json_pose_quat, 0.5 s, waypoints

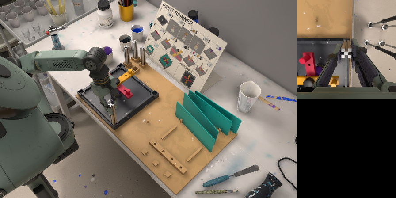R 482 45 166, 2 -21 -98, -100 -8 0, 19. Camera 146 -634 1195, 37 48 -80, 78 -62 -1
{"arm": {"position": [0.482, 0.045, 0.166], "rotation": [0.071, 0.731, -0.674, 0.078], "gripper": 0.019}}

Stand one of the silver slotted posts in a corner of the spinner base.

{"arm": {"position": [0.483, 0.045, 0.153], "rotation": [0.071, 0.734, -0.671, 0.078], "gripper": 0.011}}
